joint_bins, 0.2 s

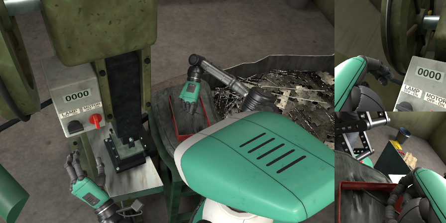R joints 43 57 -27 58 101 -112 -108, 410 -442 168, -18 11 -98, -22 96 15, 0, tips 18 38 106, 19 52 108, 7 45 63, -10 43 56, -22 42 51. L joints 69 62 -95 137 -63 -72 164, 468 71 423, 73 -69 -1, -51 -53 -68, 58, tips 14 -10 124, 24 -83 125, 6 -83 125, -10 -40 66, -22 -39 60. Torso joints 220. Camera 31 336 1199, 35 -54 -77, -81 -58 3

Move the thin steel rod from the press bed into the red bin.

131 130 112 123 134 138 122 0 128 128 128 128 128 128 128 128 128 128 128 128 128 128 128 128 128 128 129 129 128 127 154 128 128 128 128 128 128 128 128 128 128 128 128 128 128 128 127
